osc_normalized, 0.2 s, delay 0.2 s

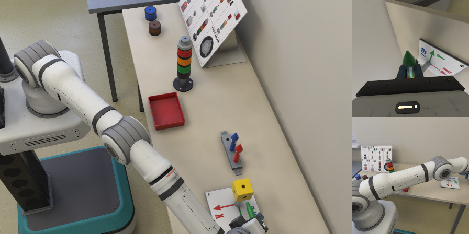R 575 -539 100, 65 51 -57, -67 2 -75, 16. Camera 223 -891 1184, 17 56 -81, 96 -26 2

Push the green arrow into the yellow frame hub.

[-0.001, 0.042, -0.004, 0.000, 0.000, 0.000, 1.00]
